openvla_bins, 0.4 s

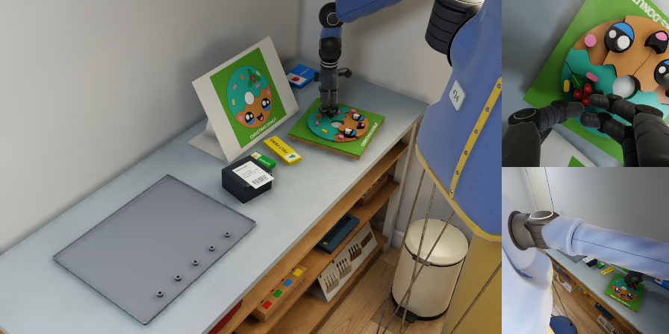R 274 -214 2224, 1 78 63, 9 62 -78, 0, tips 0 -13 159, 15 15 160, -15 3 156. Camera 1276, 1 -78 -63

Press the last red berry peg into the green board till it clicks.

128 130 129 128 128 128 0 128 129 128 128 126 128 128 128 128
